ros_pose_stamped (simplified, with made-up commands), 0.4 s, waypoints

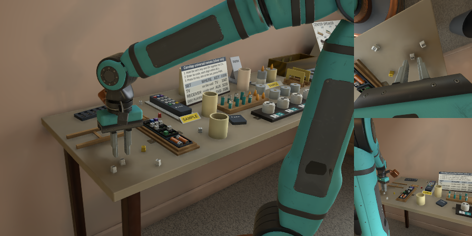R 332 358 39, 0 0 -100, -15 99 0, 23. Camera -440 479 470, 86 -31 -39, -33 -94 3
pose: {position: {x: 0.3317, y: 0.3579, z: 0.0386}, orientation: {x: -0.075, y: 0.997, z: 0.002, w: 0.001}}
gripper: {position: 0.0230}

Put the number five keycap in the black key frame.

pose: {position: {x: 0.3264, y: 0.3581, z: 0.0208}, orientation: {x: -0.088, y: 0.996, z: 0.002, w: 0.001}}
